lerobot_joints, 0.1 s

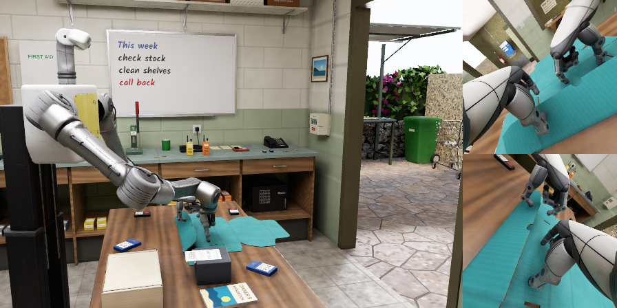R joints 50 23 -72 85 74 -47 -36, 555 65 17, 5 1 -100, -12 99 1, 54, tips 11 2 133, 15 97 135, 7 47 78, -11 44 70. L joints 5 31 -57 113 -31 -78 82, 483 174 44, 26 7 -96, -93 -24 -27, 28, tips 15 -19 121, 17 -79 123, 7 -47 81, -11 -43 72. Torso joints 867. Base. Camera 689 -1428 619, -2 98 -17, 100 2 0
{"right_j1.pos": 49.8, "right_j2.pos": 22.6, "right_j3.pos": -72.4, "right_j4.pos": 84.8, "right_j5.pos": 73.5, "right_j6.pos": -46.7, "right_j7.pos": -36.5, "right_grip.pos": 52, "right_thumb_x.pos": 10.7, "right_thumb_y.pos": 2.0, "right_thumb_z.pos": 133.3, "right_index_x.pos": 15.0, "right_index_y.pos": 97.0, "right_index_z.pos": 134.7, "right_middle_x.pos": 6.6, "right_middle_y.pos": 47.3, "right_middle_z.pos": 78.5, "right_ring_x.pos": -11.2, "right_ring_y.pos": 43.5, "right_ring_z.pos": 69.7, "left_j1.pos": 5.0, "left_j2.pos": 31.2, "left_j3.pos": -56.9, "left_j4.pos": 113.1, "left_j5.pos": -31.2, "left_j6.pos": -78.0, "left_j7.pos": 82.3, "left_grip.pos": 27, "left_thumb_x.pos": 14.5, "left_thumb_y.pos": -18.6, "left_thumb_z.pos": 120.9, "left_index_x.pos": 16.8, "left_index_y.pos": -78.9, "left_index_z.pos": 123.5, "left_middle_x.pos": 6.5, "left_middle_y.pos": -47.2, "left_middle_z.pos": 80.6, "left_ring_x.pos": -10.6, "left_ring_y.pos": -43.3, "left_ring_z.pos": 71.5, "t1.pos": 866.6, "forward.pos": 0.0, "left.pos": 0.0, "turn_left.pos": 0.0}

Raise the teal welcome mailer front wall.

{"right_j1.pos": 49.1, "right_j2.pos": 21.4, "right_j3.pos": -72.7, "right_j4.pos": 81.6, "right_j5.pos": 75.2, "right_j6.pos": -46.0, "right_j7.pos": -39.2, "right_grip.pos": 50, "right_thumb_x.pos": 10.7, "right_thumb_y.pos": 5.4, "right_thumb_z.pos": 133.9, "right_index_x.pos": 15.8, "right_index_y.pos": 97.0, "right_index_z.pos": 135.3, "right_middle_x.pos": 6.6, "right_middle_y.pos": 47.3, "right_middle_z.pos": 78.6, "right_ring_x.pos": -11.2, "right_ring_y.pos": 43.5, "right_ring_z.pos": 69.2, "left_j1.pos": 6.1, "left_j2.pos": 30.5, "left_j3.pos": -56.1, "left_j4.pos": 107.0, "left_j5.pos": -30.9, "left_j6.pos": -73.5, "left_j7.pos": 84.2, "left_grip.pos": 15, "left_thumb_x.pos": 16.6, "left_thumb_y.pos": -28.6, "left_thumb_z.pos": 120.9, "left_index_x.pos": 16.9, "left_index_y.pos": -78.9, "left_index_z.pos": 123.5, "left_middle_x.pos": 7.0, "left_middle_y.pos": -47.2, "left_middle_z.pos": 80.6, "left_ring_x.pos": -10.6, "left_ring_y.pos": -43.3, "left_ring_z.pos": 71.3, "t1.pos": 864.8, "forward.pos": 0.2, "left.pos": 0.1, "turn_left.pos": 0.0}
